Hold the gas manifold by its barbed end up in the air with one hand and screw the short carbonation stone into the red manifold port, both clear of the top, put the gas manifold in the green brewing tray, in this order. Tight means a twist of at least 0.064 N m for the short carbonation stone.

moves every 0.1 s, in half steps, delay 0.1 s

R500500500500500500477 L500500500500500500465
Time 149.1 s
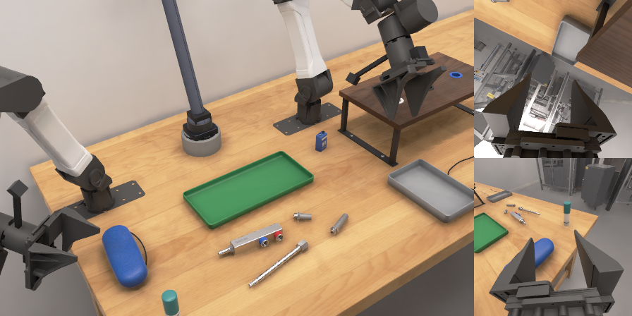C537 R427662411594525474473501404075 L580652486521570432583523550075

R508498503 L496502499506492505500
R522498507 L487506495515480514500
R531496512493492505500 L482508491518476516500
R533496513484476510500 L480508490516480512500
R530496513475460519500 L481508492513484510500
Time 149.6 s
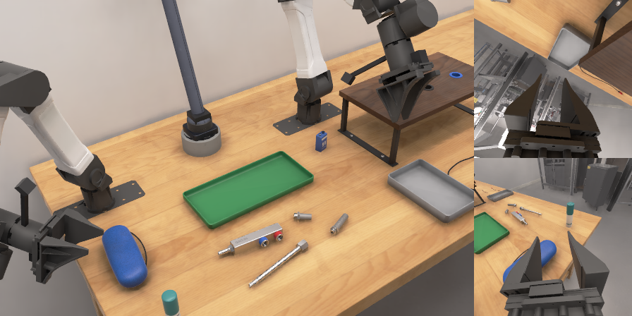C537 R431662413594526477477499403052 L578653485523577440575525561040

R532498517467448523500 L479508488511486509500
R538500520463442524500 L475510486511486509500
R542502520462438523500 L472510483511486509500
R544504522460438522500 L470510484510486510500
R547504521460436519500 L468510483510486510500
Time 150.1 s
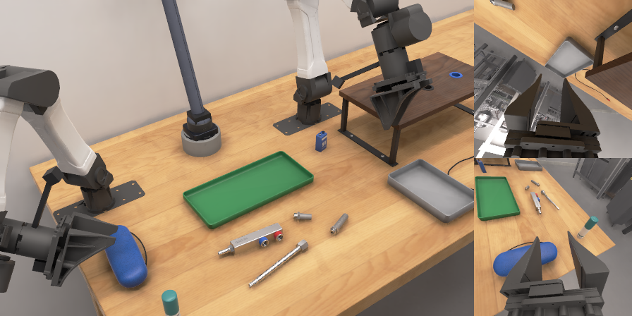C537 R439662417591540509522472406052 L572656483523584450566524571040

R550506524456436517500 L466512481513486510500
R551504522456434514500 L465514480513486510500
R554506522457434512500 L465516480511486509500
R554504519459434511500 L463516479511486509500
R555504520458434508500 L463516479511486509500
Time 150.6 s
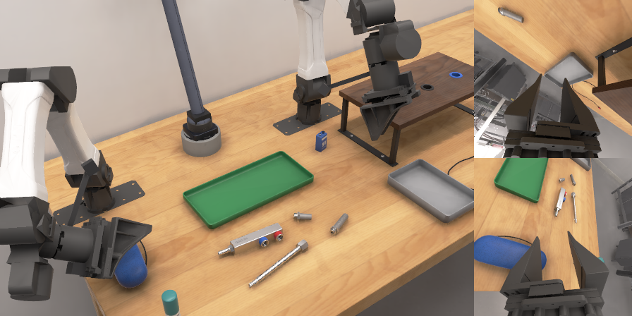C537 R451663423573558537567452444052 L564659478521589460556523580040

R554504519458434505500 L462516478511486509500
R556506519459432504500 L460516479511486509500
R555508517459430504500 L462516478511486509500
R555510517460430502500 L463516479511486509500
R552512521462432500500 L465516480511486509500
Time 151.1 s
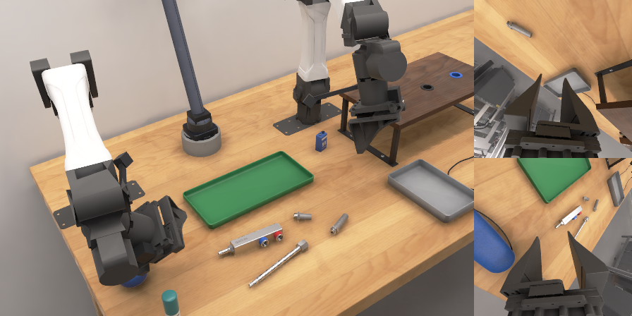C537 R463664428546575549584446505052 L555663473518594470545519587040

R551514519464432500500 L464516482511486509500
R549516518466430499500 L464518482511486509500
R548518517466428499500 L465518480513486510500
R545518517465428496500 L468520483513486510500
R545518514465428496500 L471518482511486509500
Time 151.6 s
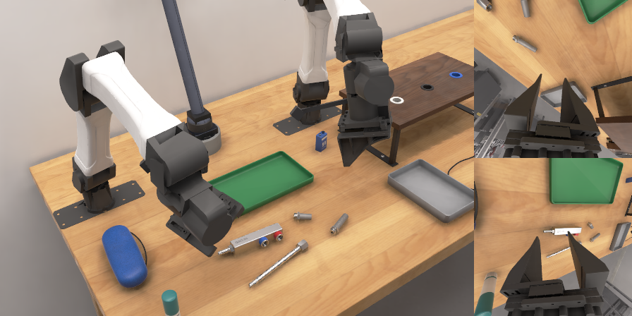C537 R474667432520588544563455563052 L547667469513597481534514593040

R541520512467430497500 L471518485511486509500
R538524510467430497500 L473518486510486510500
R534524509468428495500 L474518487511484511500
R531526506468426495500 L476518492513484510500
R528528504470428497500 L479516491511486509500
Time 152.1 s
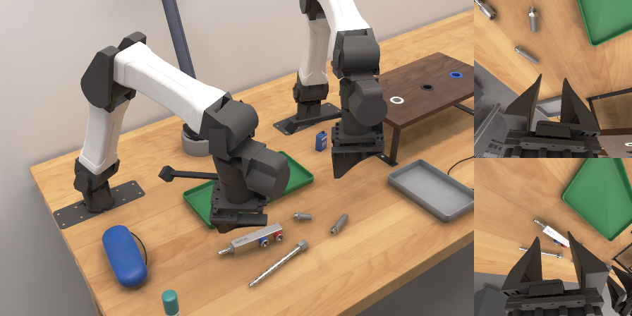C537 R483672435504597525514475596052 L541671466507599490522508597040

R520530503472434496500 L482516494511488509500
R513528503475440496500 L488514493510488510500
R506522502478450496500 L491512495508490509500
R504514501482460496500 L492508497505492507500
R503508500487472497500
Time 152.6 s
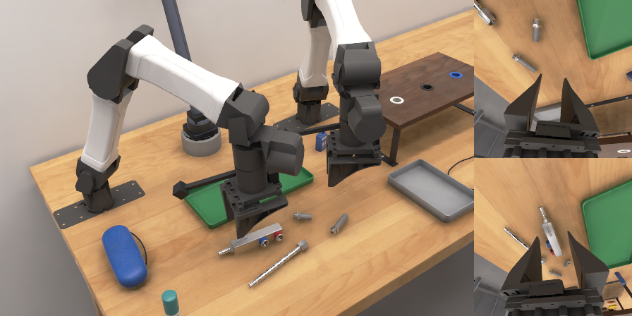C537 R487679435499600504464496593052 L538674465501600498512501599040

R501504498491484498500 L498502499503496502500
R501502498496492499500 L501502498
hold
R500500500
R500500500498498499500
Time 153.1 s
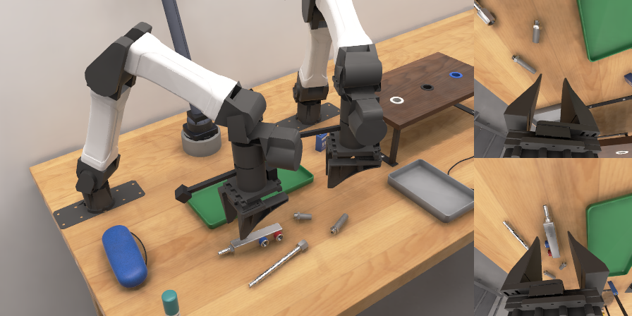C537 R487680435500600501457499590052 L538675464500600499511500599040

hold
hold
R498500499499498502492
R499520494499502504500
R502540491501506508500
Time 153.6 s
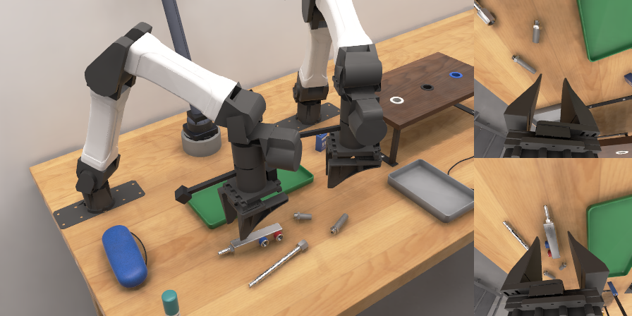C537 R487680434500600500457499590044 L538675464500600499511501599040

R502554491
R499552492501504506500
R499540494
R500530497
R498520496
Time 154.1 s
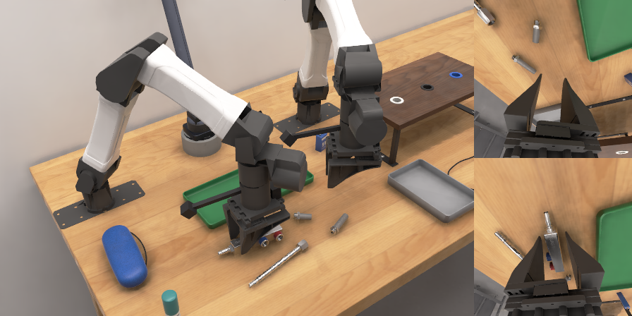C537 R488690433496600501459498591044 L538675464500600499511501599040

hold
R497508498
hold
R496506499499502502460
R497506498499502502460
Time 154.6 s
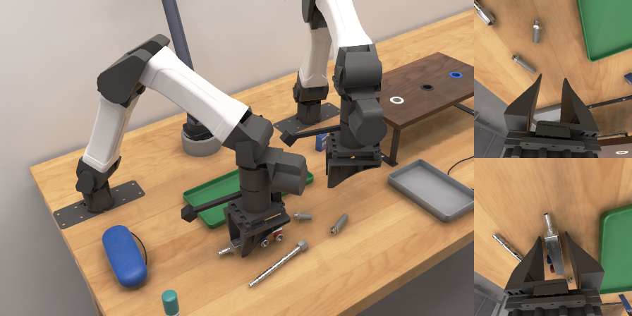C537 R488691433497600501460498591040 L538675464500600499511501599040

R495506496499502502471
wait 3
R496480502498498499500
R494454508498496493500
R495434513493490479500
R500426526487484462500
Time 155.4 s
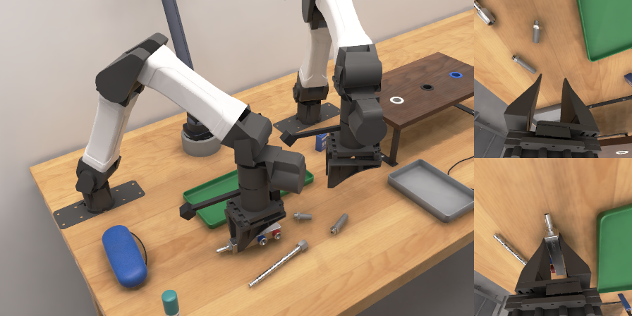C537 R487689434497600501459498591022 L538675464500600499511501599040

R501426541481476447500
R498432554478470437500 L498502499
R495446562479470436500 L488504493
R493460561480470438500 L475506486
R496472550482474442500 L448512469
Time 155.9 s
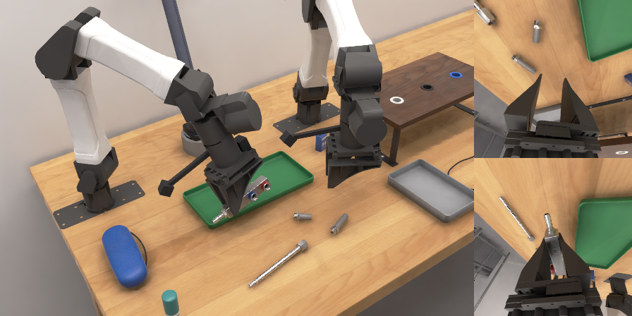C537 R485674445541591491448531579022 L537675464500600500510500599040

R499478540481476447500 L428518456
R504480524483480454500 L431522459
R509480512487484462500 L453522473
R512480501491490470500 L474516485
R513480503493492477500 L486510489
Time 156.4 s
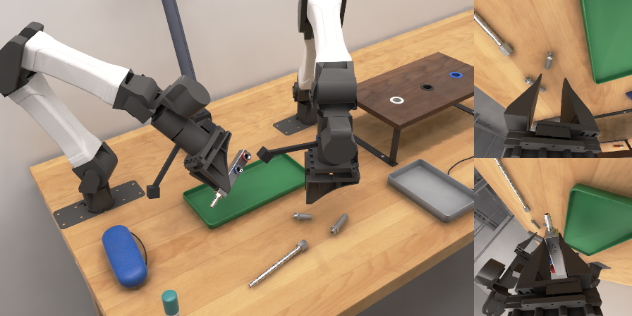C537 R483673452567573491450555567022 L525679457500600500510500599040

L492504491
hold
hold
R514480498497498488500
hold
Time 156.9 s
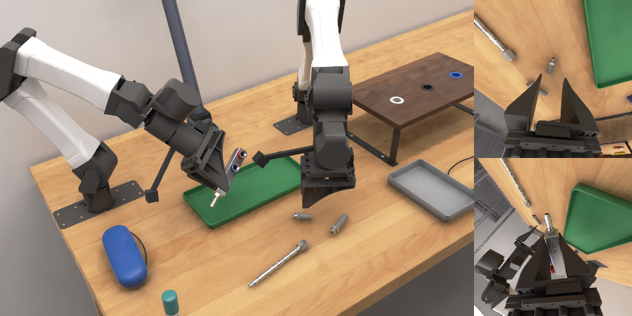C537 R483673453572569492451559564022 L523680455500600500510500599040

R516480500
hold
hold
L497524490502504501500
L500542487503508502500
L499552489
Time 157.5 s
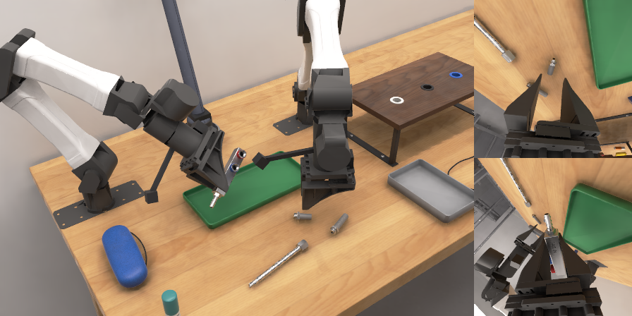C537 R483673453572569492451559564022 L524682455500600500511500599040

L498542493
L500532497
L504526501
L502520504
L499516504
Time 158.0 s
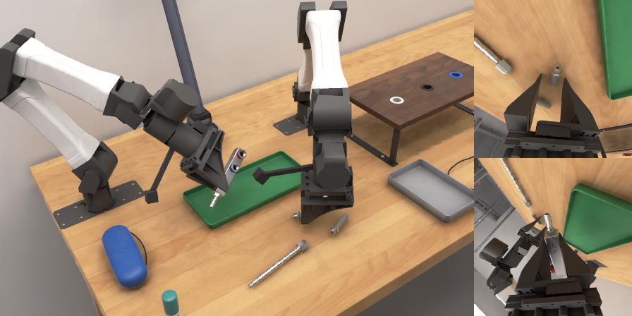C537 R483673453572569492451559564022 L523689453499600500513500599040

L500510503
hold
L499506502502502501460
hold
hold
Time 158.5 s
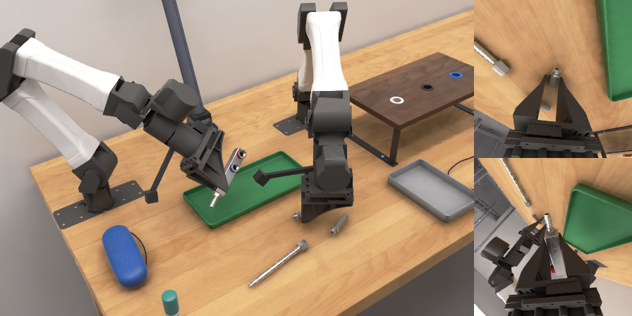C537 R483673453572569492451559564022 L523690454499600501514499599014

L503504500500500500500
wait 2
R520478498 L499482502498502499500
R521478499 L500458503494506498500
R526476500 L504434501482514496500
R532472502 L503418500471524495500
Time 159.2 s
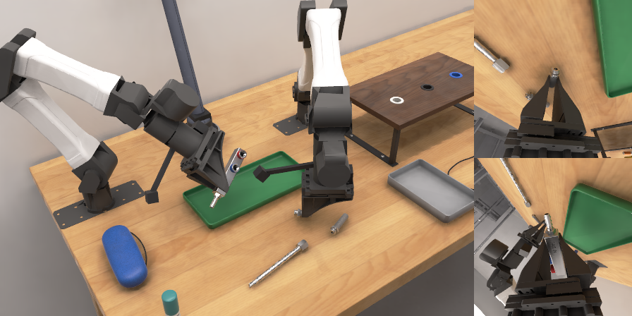C537 R483673453572569492451559564022 L524687455500600500516500599012

R542468505 L502402504459534491500
R553464506 L503396510453542489500
R559460508 L502394517451546487500
R564458509 L503398522450546486500
R565458511 L499408524450546486500
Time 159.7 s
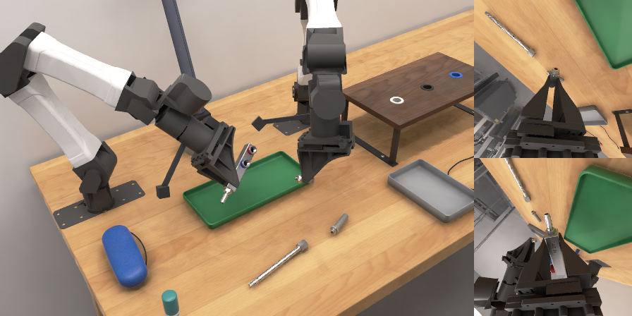C537 R489671455572569492450559564022 L524664456502594466545530584012

R568460510 L497416526447546487500
R567460509 L493428525447548487500
R562462508 L486440527447548487500
R555464507 L481458528451546487500
R546466506 L483474525457538490500
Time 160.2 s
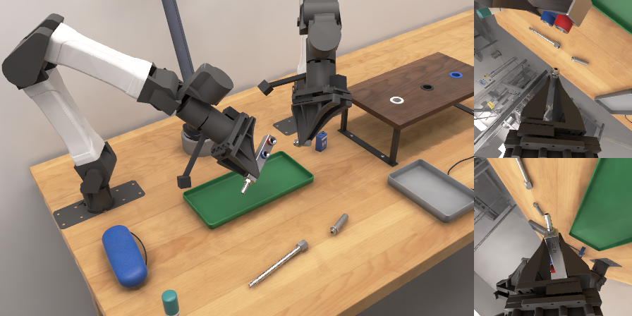C537 R499668458572569492450559563022 L523647462492572431574551545012

R537468501 L482490519465532493500
L485498513474524495500
L488500509481516495500
R522474502 L493498505487510497500
R523474500
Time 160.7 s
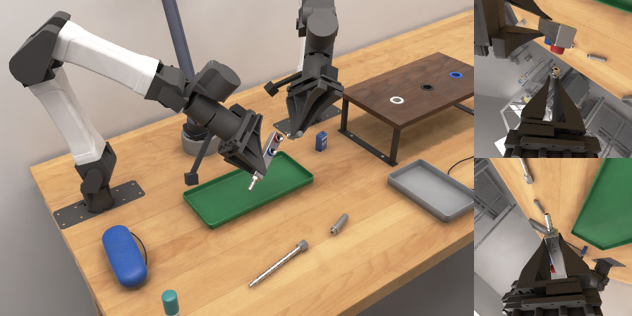C537 R502667458572569492450559563022 L520646465480556420583553517012

L494496501496504499500
hold
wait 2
L492500504494500498500
L485502509491498495500
L483506512492498494500
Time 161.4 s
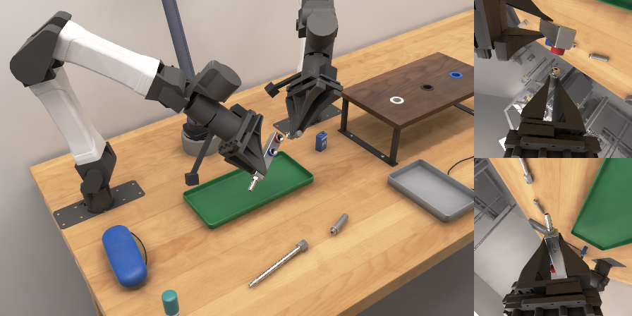C537 R502667458572569492450559563022 L519646466479555419584553515012

L487504510
R521472499 L492504507
L493502505
L495500503
L496498502
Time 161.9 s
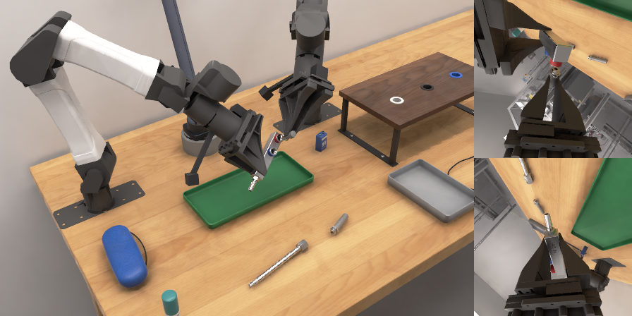C537 R502667458572569492450559563022 L517648469482554418585551514012

L497498500
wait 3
L498496499
hold
hold
L496496499
hold
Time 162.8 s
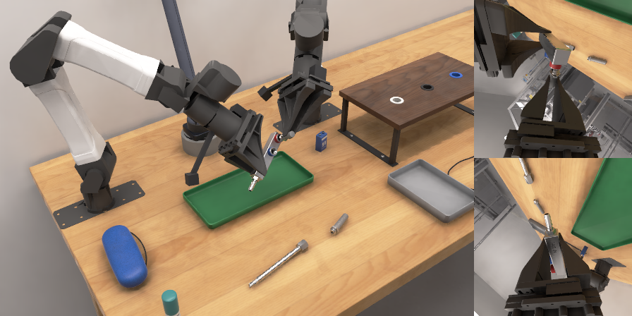C537 R502667458572569492450559563022 L516648469482554418585551514012

L496496499
hold
L497498500
L497500500
L496500502
L497500500
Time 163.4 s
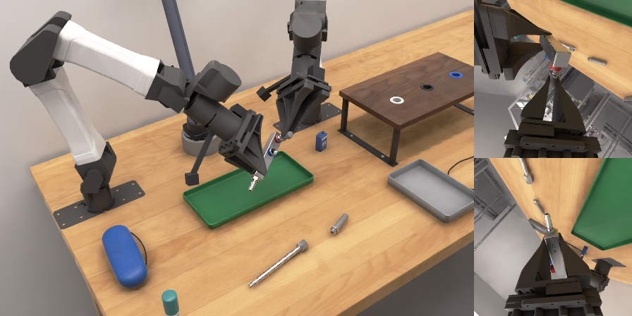C537 R502667458572569492450559563022 L515649469482553417585551514012

L496500502
L495502503
L493502505499500502500
L492504507
hold
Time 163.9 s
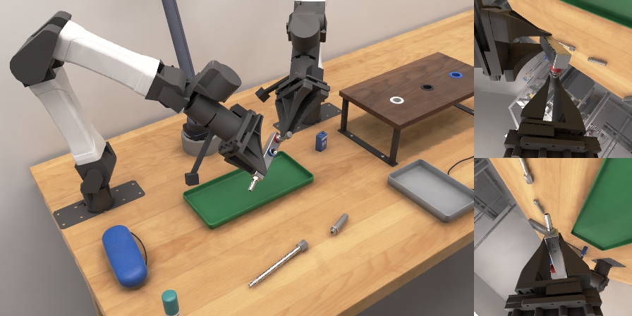C537 R502667458572569492450559563022 L515649470482552417585551514012

hold
L493504505
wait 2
L491506508493512512500
L487508510484522520500
L484508510479530527500
L485506509478532528500
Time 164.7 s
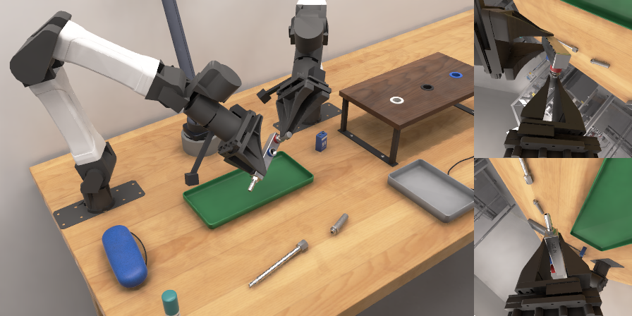C537 R502668458571570492449559562022 L515649470476547415582556508012

L487504507478534528500
L491500505479532527500
L496494499486524517500
L502488494
L505488494
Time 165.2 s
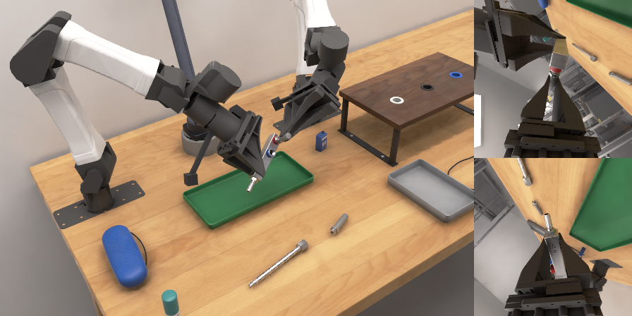C537 R502668458571570492449558563022 L514650470451526416569570481012

L503486492498504503500
hold
L502486494
hold
hold
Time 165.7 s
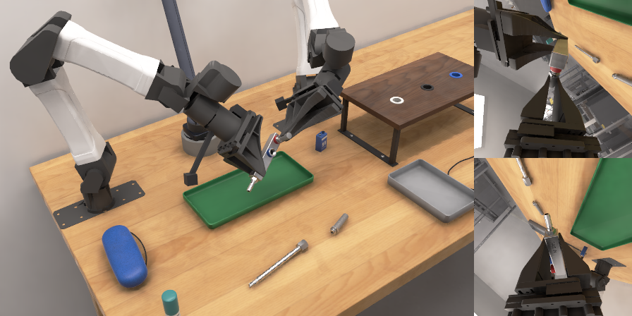C537 R502668458571570492450558564022 L515649469448525418568570479012

hold
L502488494499498502524
hold
hold
L502494497
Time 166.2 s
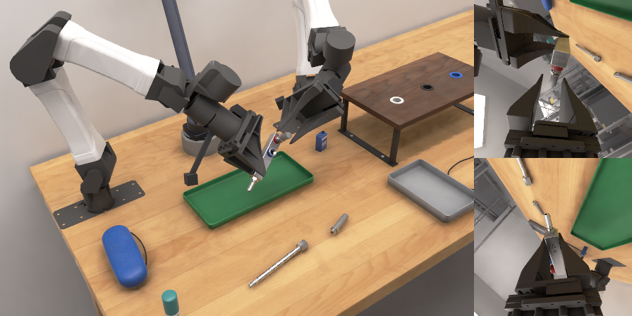C537 R502668458571570492450558564022 L515648469449525418568570479036

L505492504503498505500
R525468497494496485500 L516486515509496507500
R525468497490492484500 L520484523520492513500
R526470500484488485500 L517484524534486521500
R521474499480486484500 L511490521546482529500
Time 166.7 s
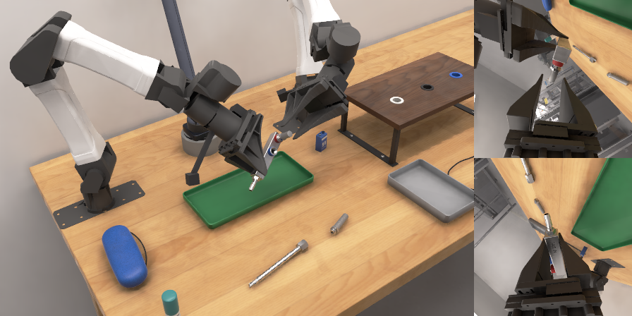C537 R503667458572569492449561561022 L518647472450529419565575488036

R521474499477484484500 L508492519555478533500
R520474498475484486500 L509494515561474535500
R521472499475482486500 L510494510564472535500
R521472499477482484500 L508496509565470533500
R521472496475484483500 L508496509565470533500
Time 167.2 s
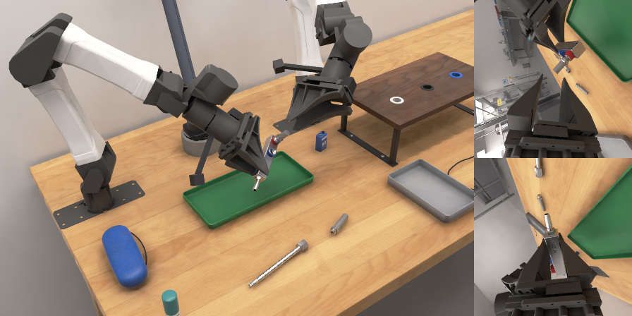C537 R504668458574566491443570542022 L519646476453553429540584536036

R521472496474484485500 L507496508564468532500
R522472497474484485500 L505498509564468532500
R521470499475484486500 L501502511565468530500
R521470499475484486500 L499506512565468530500
R521472499474484485500 L495510513565466528500
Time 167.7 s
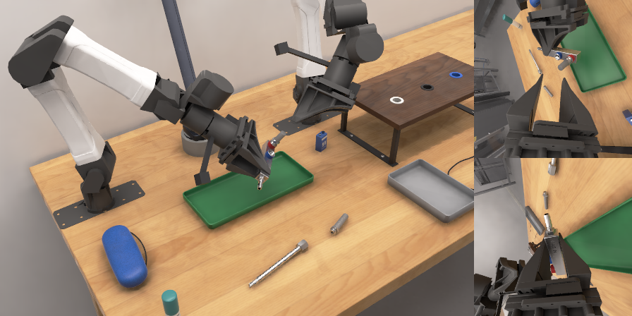C537 R505668458577563489439577520022 L520646478451572451506559581036

R521472499474484485500 L490518515565464528500
R520472498475486486500 L486524515564466525500
R518470499478488486500 L482530514558468523500
R517472498481488485500 L480530512551474519500
R516472500485490486500 L481524511537480514500
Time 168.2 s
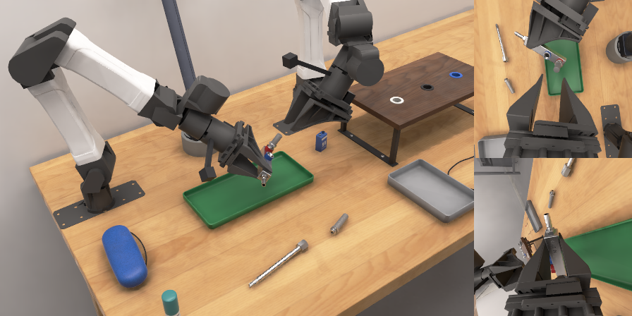C537 R506668457579559487440580498022 L517651482445580476474511596036

R514472501489494489500 L484520508527486511500
R516468500493496487500 L487516507518492506500
L491510505512496504500
L495506503508498503500
hold
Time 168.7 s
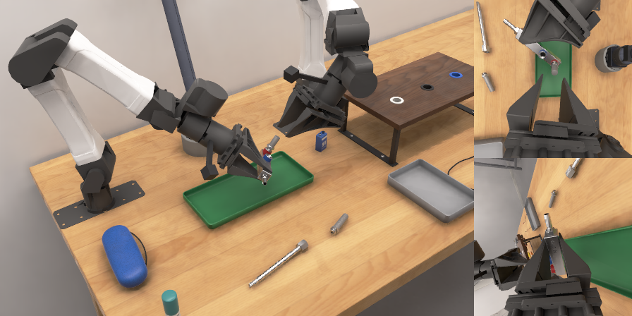C537 R506669457580559487440579490022 L514654483442580484466494594036

hold
R516470500
R516470500498500486500
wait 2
L484516500503500502494
L471530498
L470534497
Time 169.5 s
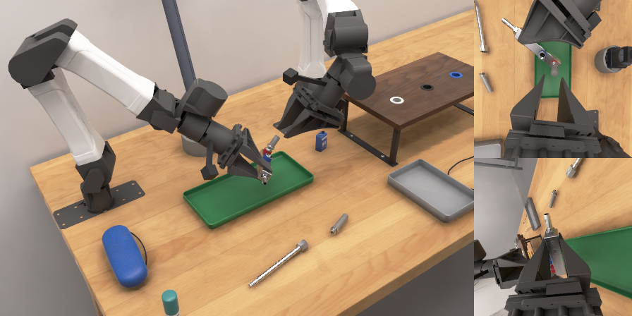C537 R506668457580558487440580490022 L513656483442580484465493594030

L477528494
L488518496499500502500
L493510499
hold
hold
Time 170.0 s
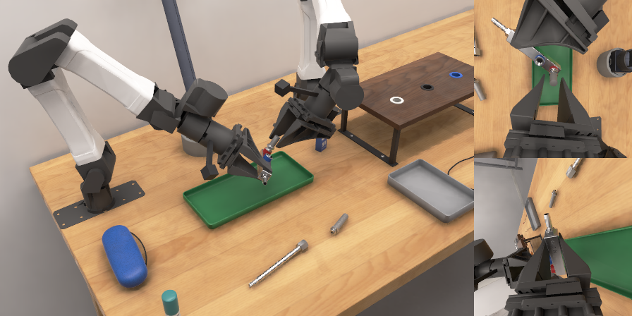C537 R506668457580558487440580490022 L509660482441579484466493594030

L497502500502500501470
hold
hold
hold
L497500500496506499500
L499502502472538493500
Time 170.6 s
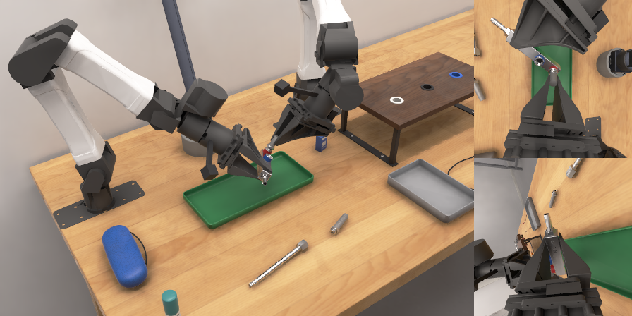C537 R506668457580558487440580490022 L509660482441579485466493594012

L499502502447572487500
L496502502432596483500
L499502502426604481500
L499502502425604482500
L499502502425604482500
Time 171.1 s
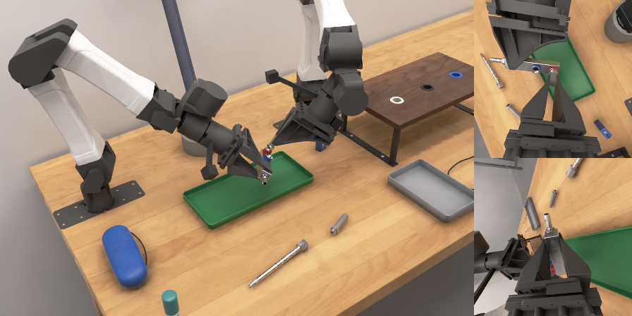C537 R506669457580559487440580490022 L509660482441580484519532593012

L499502502426604481500
L499502502426602481500
L499502502426602481500
L499502502426602481500
L499502502429602480500
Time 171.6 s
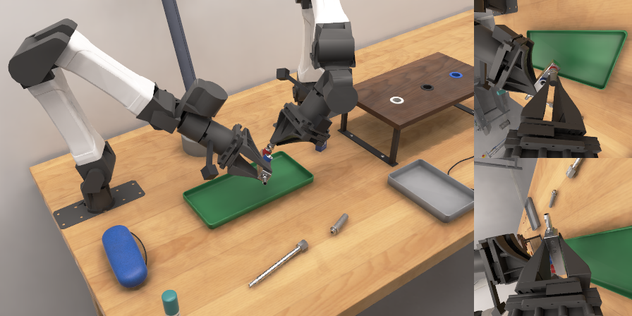C537 R506669457580559487440579489022 L509661481441579484577561516012

L499504502428604479500
L500502503428602479500
L500502503425602479500
L502502504425602479500
L502504504426602478500
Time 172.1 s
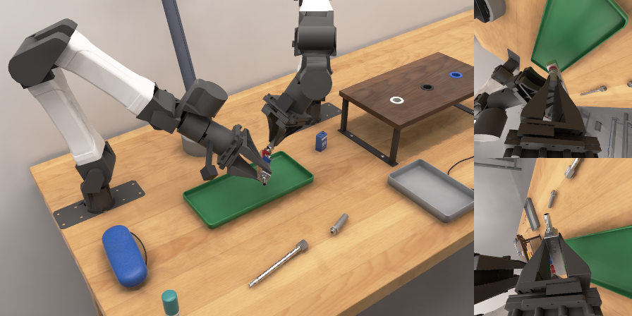C537 R506669457580559487440579490022 L509660481440579485558529424012

L502504504426600478500
L502504504426600478500
L502504504426600478500
L502504504430594479500
L503504502451566485500
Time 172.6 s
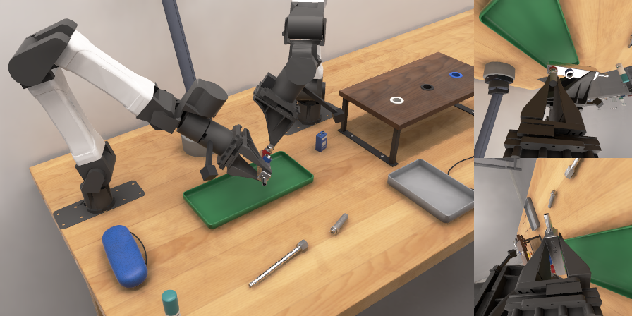C537 R506669457580559487440579490022 L508660481440579485482469407012

L502504504
hold
hold
L503504502500502497515
hold
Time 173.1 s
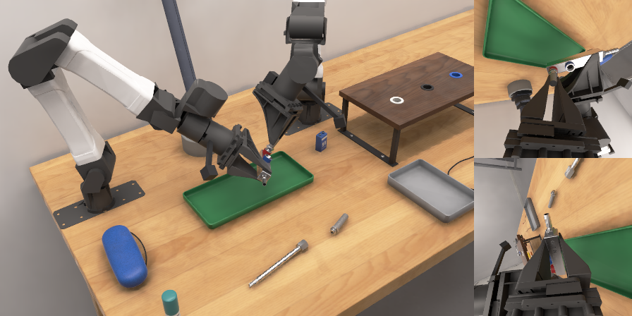C537 R506669457580559487440579490022 L508660481440579485455452424012

hold
hold
L503506502516480502500
L503506502542446508500
L506504499563414514500
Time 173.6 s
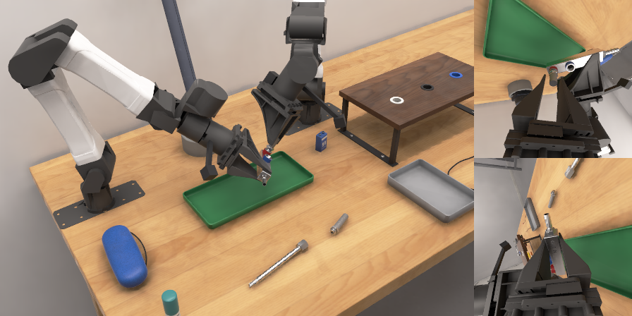C537 R506669457580559487440579490022 L508660482440579485458454422027

L502500497573402517500
L500500500575400518500
L500500500576398519500
L503498500576396519500
L503498500576396519500
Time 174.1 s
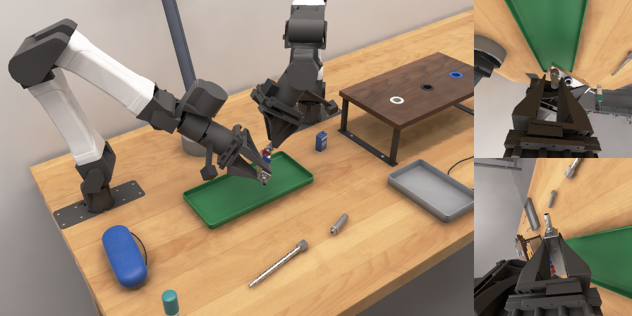C537 R506669457580559487440579490022 L509661482441580486530505405027

L503498500574398519500
L502498501575398521500
L500498500575398521500
L498498499576398519500
L498498499576398519500
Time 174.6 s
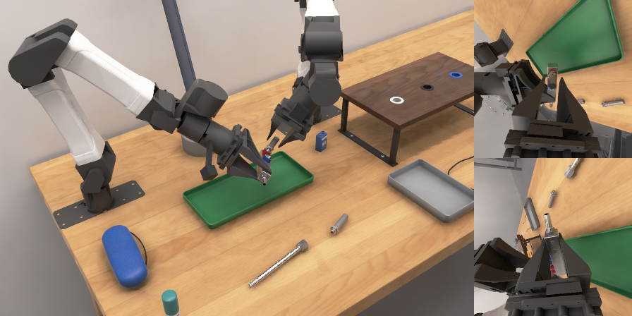C537 R506669457580559487440579490022 L510661482441579485580555476027

L499498502575398521500
L500500503577398522500
L500500503575398521500
L499498502575398521500
L497494500574398519500
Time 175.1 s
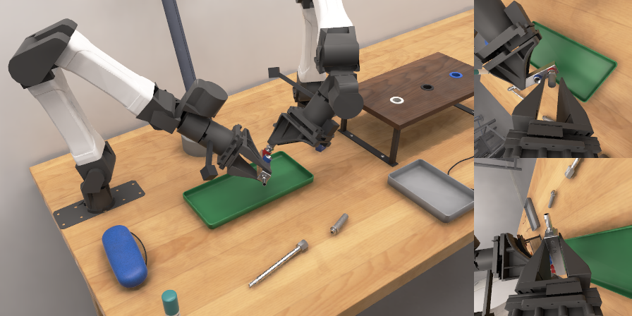C537 R506669457580559487440579490022 L509661482441580485550550571027

L498494499575398521500
L498496499575398521500
L500500500559418516500
L500500500534452509500
L501498498512480504500
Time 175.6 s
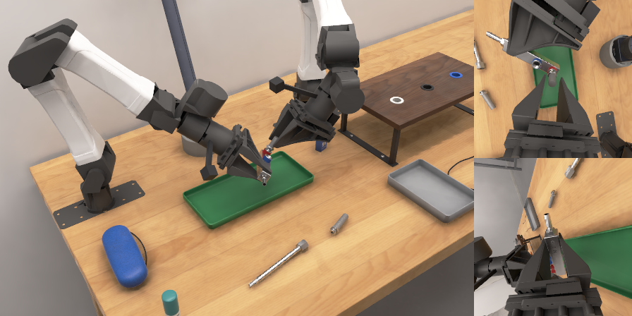C537 R506669457580559487440579490022 L509660482441580486474498597027

L500500500
L499500502500500500473
hold
hold
hold
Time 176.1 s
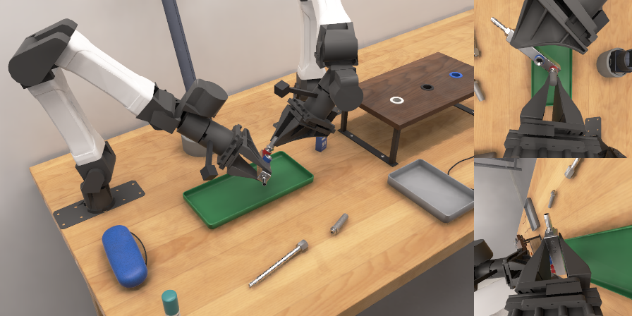C537 R506669457580559487440579490022 L509660482441579485466493594012

L499498502485520496500
L499498502459556491500
L499498502437588484500
L499500502428600482500
L500500500425602482500
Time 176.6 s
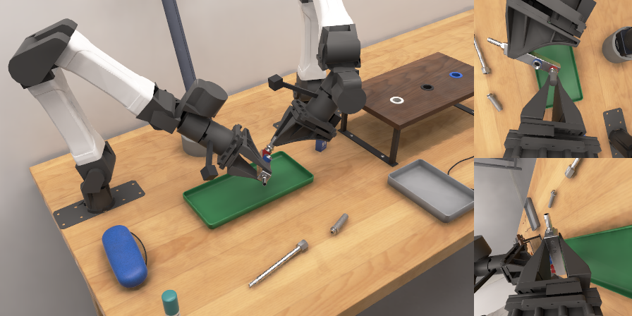C537 R506669457580559487440579490022 L509661482442580485495515599012

L500502500425602482500
L499502502425604482500
L499502502428602482500
L499502502426604481500
L499502502426602481500
